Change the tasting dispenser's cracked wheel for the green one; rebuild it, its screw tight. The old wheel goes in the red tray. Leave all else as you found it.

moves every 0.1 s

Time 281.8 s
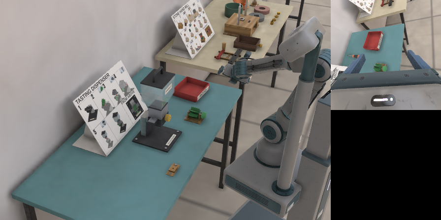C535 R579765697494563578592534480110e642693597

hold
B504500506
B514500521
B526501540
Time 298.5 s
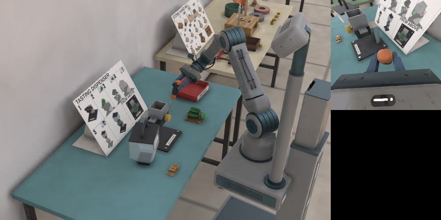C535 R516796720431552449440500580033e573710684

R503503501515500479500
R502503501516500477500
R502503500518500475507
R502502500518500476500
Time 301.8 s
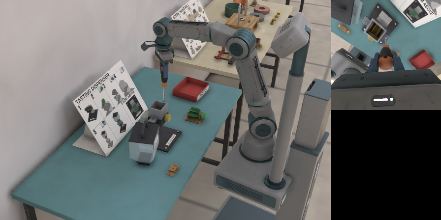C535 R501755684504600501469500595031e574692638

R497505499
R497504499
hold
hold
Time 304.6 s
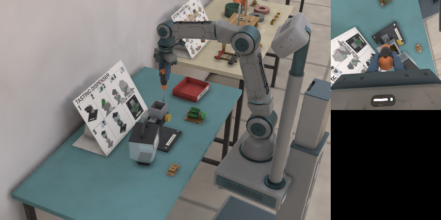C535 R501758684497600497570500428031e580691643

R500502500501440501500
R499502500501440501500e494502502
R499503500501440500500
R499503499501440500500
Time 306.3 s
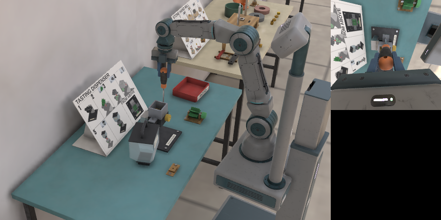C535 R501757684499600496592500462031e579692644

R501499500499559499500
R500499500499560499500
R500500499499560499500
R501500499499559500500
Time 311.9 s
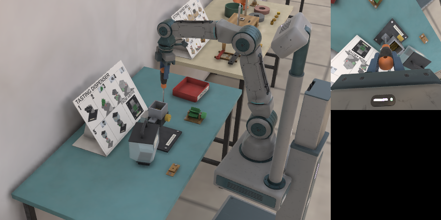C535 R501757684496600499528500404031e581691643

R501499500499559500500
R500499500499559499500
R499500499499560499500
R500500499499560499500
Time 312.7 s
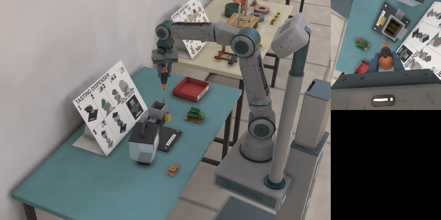C535 R501757683500600505400500494031e579691639

R499500500499559499500
R499500500499559500500
R500499500499560500500
R500499500499560500500
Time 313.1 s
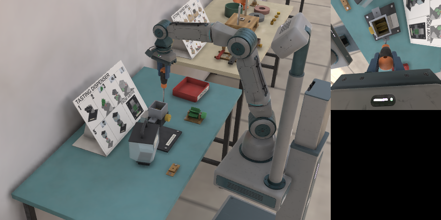C535 R501756683503600503433500574031e576692638

R500501501499555499500
R500504500499534499500
R500507501500509500500
R500505500501478501500
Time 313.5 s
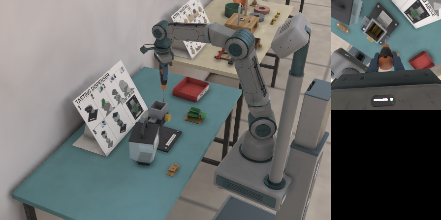C535 R501758683504600502463500593031e574693638

R501504499501453500500
R501503500501442500500
R501503500501440500500
R501503501501439500500
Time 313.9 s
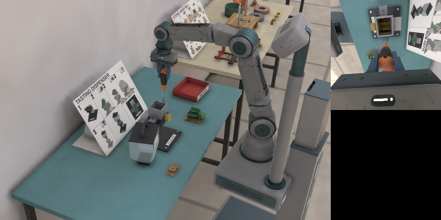C535 R501758683501600505406499534031e577691639

R500502501501439500500
R500502501501440500500
R500502500502440500500
R500502501502439501500
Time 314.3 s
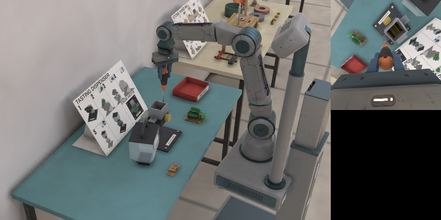C535 R501758683497600505415500448031e580691640

R500502501501439500500
R500502501501440500500
R500502501502440501500
R500502501501439501500
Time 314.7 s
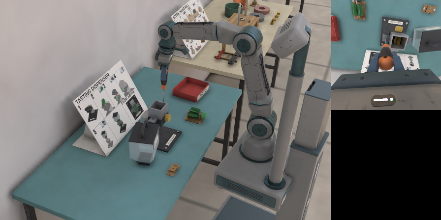C535 R501758683495600501488500401031e581691641

R499502501501439501500
R499502501502440501500
R499502500502440501500
R499502501501439501500
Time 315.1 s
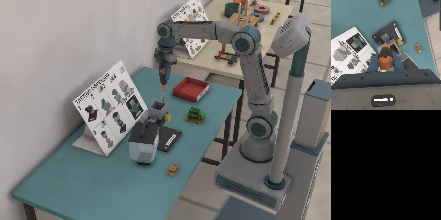C535 R501758684497600497570500428031e580691643

R499502501501439501500
R499502500501440501500
R500502500501440501500
R500502500501439501500
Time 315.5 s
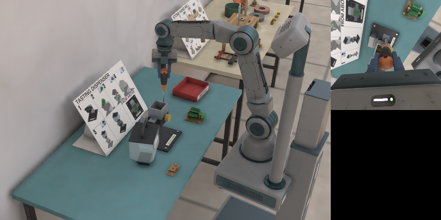C535 R501758684500600495600500509031e579692646

R500502500501443501500
R500503500501464500500
R500503500500487500500
Re497500497
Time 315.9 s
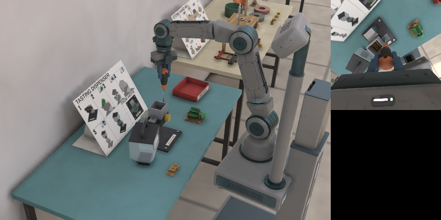C535 R501758684502600496587500550031e578692647

hold
hold
hold
R500498500
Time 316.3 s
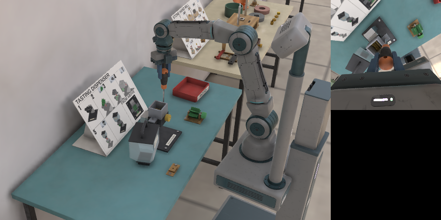C535 R501758684502600496587500550031e578692646

R500495500500503499500
R500495500499524499500
R500497500499547500500
R501499500499557500500
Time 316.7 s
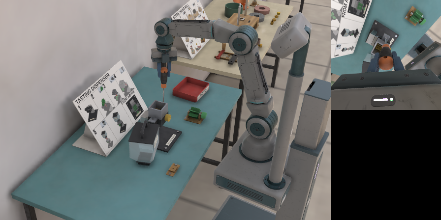C535 R501756684500600495600500505031e578692646

R501499500499559499500
R501500500499560499500
R500500500499559499500
R500499499499559499500
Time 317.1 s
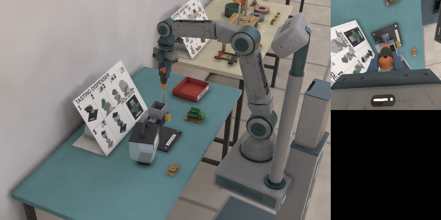C535 R501756684496600497567500426031e580691643

R500500500499560499500
R501500500499560499500
R501499499499559500500
R500499499499559500500
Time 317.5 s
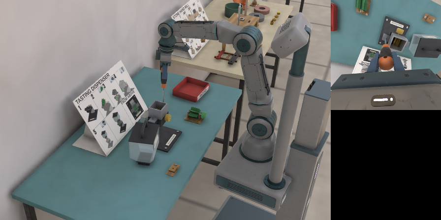C535 R501756683495600501484500401031e581690641

R500500499499559499500
R500500500499560499500
R500500500499560499500
R499500499499559500500
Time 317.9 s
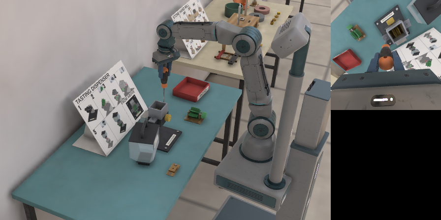C535 R501756683498600505413500451031e580691640

R499500500499559500500
R500500500499560499500
R500500500499560499500
R499500500499559500500
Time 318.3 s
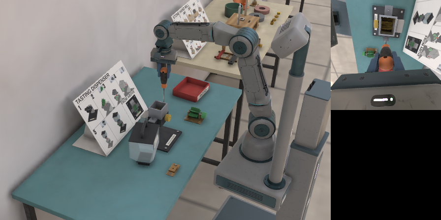C535 R501756683502600505407500537031e577691639

R500499500499559500500
R500499500499560500500
R500501501499556499500
R500504500500535499500
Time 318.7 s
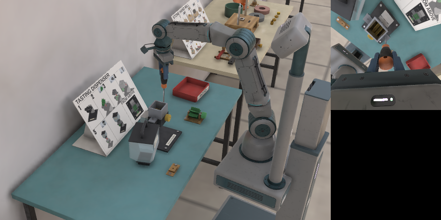C535 R501757683505600502465500594031e574692638

R500507500500508500500
R500505500500477501500
R501503500501453500500
R500502500501442500500
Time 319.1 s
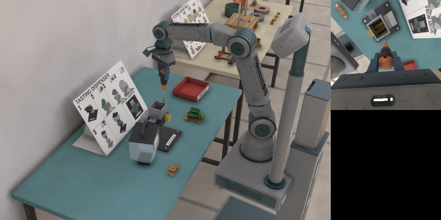C535 R501758683503600504430499571031e575692639

R501502500501440500500
R501502500501440500500
R501502500501439500500
R500502501501439500500
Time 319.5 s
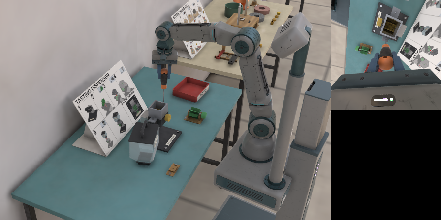C535 R501758683499600505401500489031e579691639

R500502501501440500500
R500502501501440500500
R500502501501439501500
R500502501501439501500
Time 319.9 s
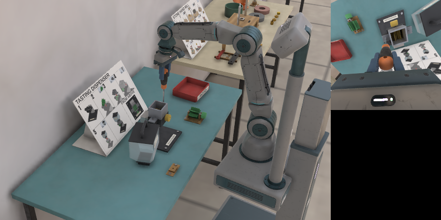C535 R501758683496600502446500416031e581690641

R500502500502440501500
R500502500502440501500
R499502501501439501500
R499502501501439500500
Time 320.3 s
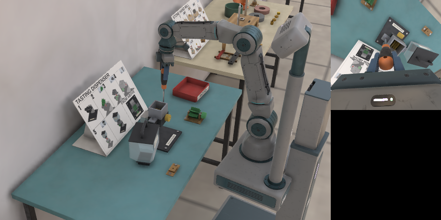C535 R501758684495600498532500405031e581691643

R499502501501440500500
R500502500501440501500
R500502500501439501500e495502502
R499502500501439501500
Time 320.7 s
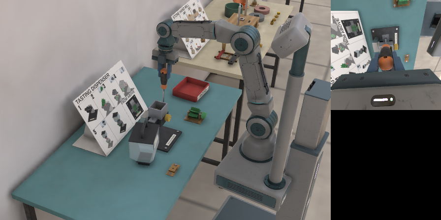C535 R501758684498600495594500466031e579691645

R499502500501440500500
R500502500501440501500
R500502500501443501500
R500502500501464500500
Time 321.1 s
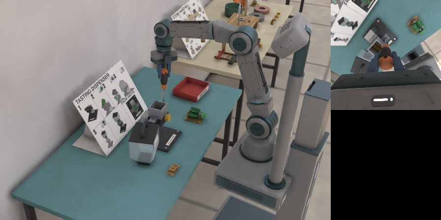C535 R501758684502600496589500546031e578692646

R500502501500487500500
hold
R500502500500499500500
hold
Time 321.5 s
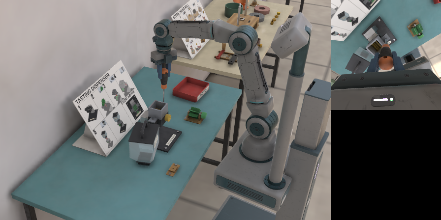C535 R501758684502600496587500550031e578692647

R500498500
R500495500500504500500
R500495500499525500500
R500497500499547499500
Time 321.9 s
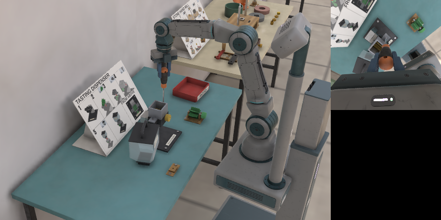C535 R501756684501600495596500526031e578692646

R501499501499557499500
R501500500499559499500
R501499499499559500500
R500499500499559499500
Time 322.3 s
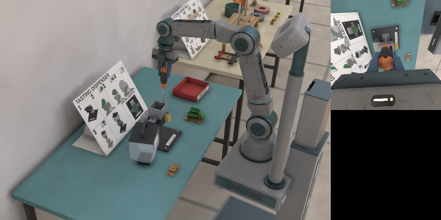C535 R501756684497600496582500442031e580691644

R500499500499559499500
R500500499499560499500
R501500499499560500500
R501500500499559500500
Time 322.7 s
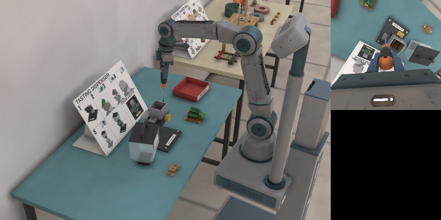C535 R501756683495600500506500400031e581691642

R500500500499559499500
R500500499499560499500
R500500499499560499500
R500499499499559500500
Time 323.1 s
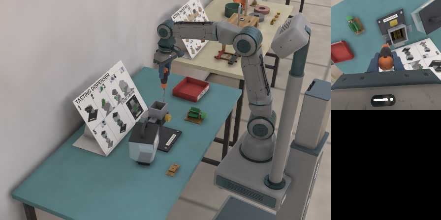C535 R501756683497600504426501433031e581690640

R499500500499559500500
R499500500499560500500
R500500500499560499500
R500499500499559499500
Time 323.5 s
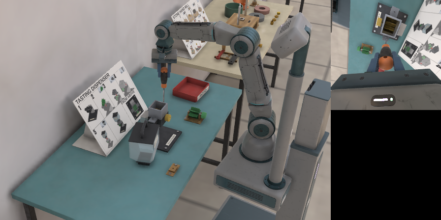C535 R501756683501600506401501516031e578691639

R499500500499559500500
R500500500499560500500
R500500501499560500500
R500500500499555500500e491502495
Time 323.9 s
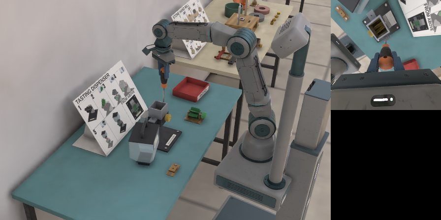C535 R501756683505600503450500587031e575692639

R500504500500534499500
R499507499500508500500
R500505501500478500500
R501503500501453500500
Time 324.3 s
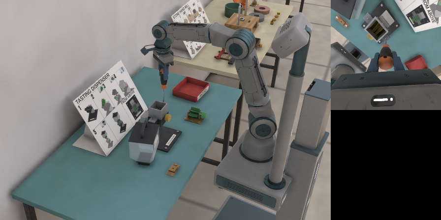C535 R501758683505600503447500585031e574692638

R501502500501442500500
R501502500501440500500
R501502501501439500500
R501502501501439500500
